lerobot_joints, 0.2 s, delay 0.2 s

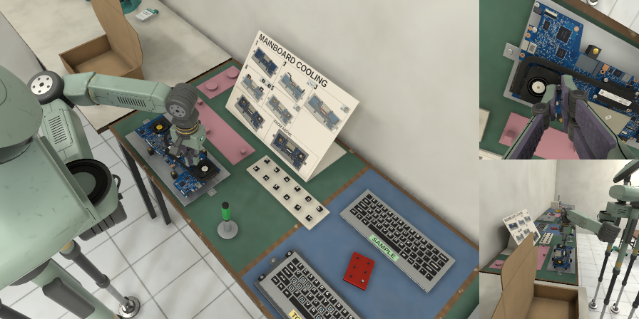R joints -84 98 76 137 75 93 100, 535 75 78, 1 0 -100, -43 90 -1, 5. Torso joints 617. Base. Camera 223 -519 974, 38 45 -81, 77 -64 0
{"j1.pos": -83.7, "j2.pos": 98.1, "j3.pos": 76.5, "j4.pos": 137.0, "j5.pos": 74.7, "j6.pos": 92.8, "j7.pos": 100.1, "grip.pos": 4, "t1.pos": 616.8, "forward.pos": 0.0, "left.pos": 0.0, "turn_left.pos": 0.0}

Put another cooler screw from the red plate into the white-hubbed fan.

{"j1.pos": -85.9, "j2.pos": 96.8, "j3.pos": 78.8, "j4.pos": 137.8, "j5.pos": 77.1, "j6.pos": 92.5, "j7.pos": 101.9, "grip.pos": 2, "t1.pos": 616.9, "forward.pos": 0.0, "left.pos": 0.0, "turn_left.pos": 0.0}
